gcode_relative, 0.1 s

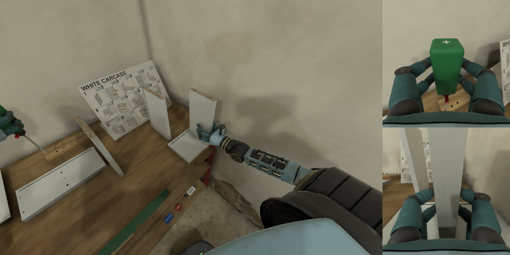R 543 -317 97, 95 32 0, 32 -95 0, 10, tips 19 -12 130, 19 14 130, -19 14 131, -19 -12 130. L 765 364 262, 97 -14 -18, -14 -99 0, 34, tips 19 24 130, 19 -26 131, -19 -26 131, -19 25 130. Base. Head -28 46. Camera 126 -38 611, 61 -33 -72, -47 -88 0

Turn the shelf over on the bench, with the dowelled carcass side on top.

T1 G91 G1 X-1.0 Y0.9 Z2.1 A0.0 B0.0 C0.0 S0.0
T2 G91 G1 X-2.7 Y-1.2 Z2.5 A0.0 B0.0 C0.0 S19.5
